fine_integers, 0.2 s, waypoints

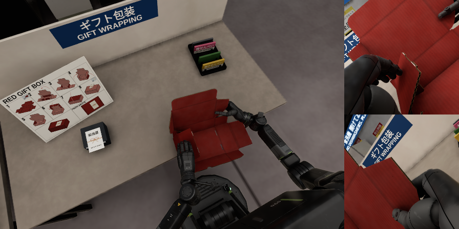R 488 -154 906, 21 98 1, 97 -21 9, 0, tips 16 42 123, 21 57 124, 5 51 124, -12 48 120, -27 52 109. L 371 76 875, 46 -20 -86, -79 33 -51, 87, tips 15 4 125, 20 -97 126, 4 -99 125, -12 -99 122, -27 -96 107. Base. Camera 233 237 1818, 34 -18 -92, -44 -90 1
48849,-15386,90607,-13137,-11691,-14376,0,1644,4197,12338,2101,5662,12416,515,5054,12388,-1171,4835,12010,-2700,5208,10916,37058,7567,87454,-15371,23207,-6382,8724,1526,414,12484,2007,-9733,12605,379,-9886,12546,-1231,-9855,12162,-2745,-9593,10655,0,0,0

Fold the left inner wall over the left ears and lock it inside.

48825,-15224,90604,-13118,-11729,-14355,0,1065,6525,11206,2046,4709,12064,491,3613,11483,-1169,4817,12001,-2708,5201,10917,37664,7443,87261,-15050,23634,-6239,7267,1525,-883,12536,2107,-9111,12652,380,-9293,12544,-1231,-9168,12161,-2750,-9330,10783,-1,4,2
